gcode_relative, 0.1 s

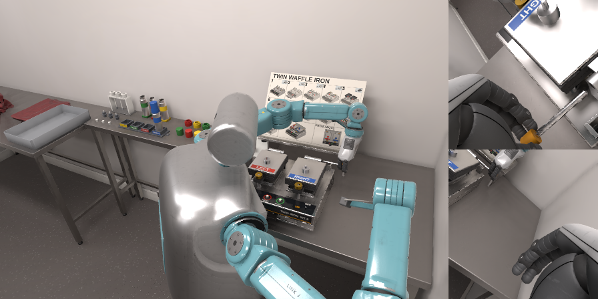R 400 -263 292, 0 0 -100, 77 64 0, 34, tips 15 22 125, 23 71 126, 6 71 125. L 585 174 147, 24 25 -94, 64 69 34, 13, tips 15 -33 124, 23 -60 125, 7 -60 125. Base. Camera -55 -711 909, 16 83 -54, 97 -24 -9

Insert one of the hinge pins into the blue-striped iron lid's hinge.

T1 G91 G1 X0.0 Y0.0 Z0.0 A0.0 B0.0 C0.0 S34.4
T2 G91 G1 X-1.8 Y1.8 Z-0.1 A0.0 B0.0 C0.0 S0.0
